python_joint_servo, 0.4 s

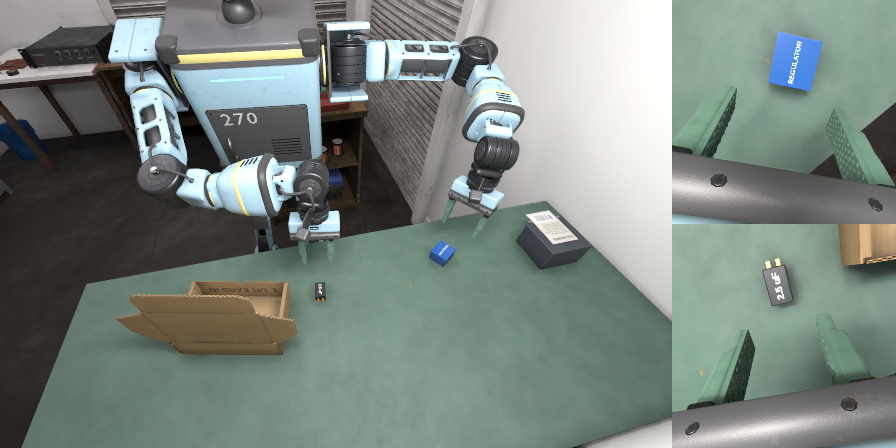R joints 86 -8 -82 79 54 -96 87, 443 124 110, 21 -2 -98, -7 -100 0, 52. L joints 120 91 -118 105 93 -64 -39, 382 508 110, 14 -16 -98, -77 -64 -1, 75. Torso joints 471. Base. Camera 884 132 701, -68 6 -73, 11 99 -1
right.servo_j([1.500, -0.146, -1.430, 1.374, 0.948, -1.675, 1.519])
right.gripper.move(0.052)
left.servo_j([2.089, 1.596, -2.067, 1.834, 1.620, -1.116, -0.677])
left.gripper.move(0.075)
torso.move(0.471)
base.move(0.000, 0.000, 0.000)

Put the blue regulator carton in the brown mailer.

right.servo_j([1.427, -0.178, -1.478, 1.189, 0.883, -1.530, 1.410])
right.gripper.move(0.048)
left.servo_j([1.952, 1.473, -2.132, 1.794, 1.586, -0.900, -0.588])
left.gripper.move(0.072)
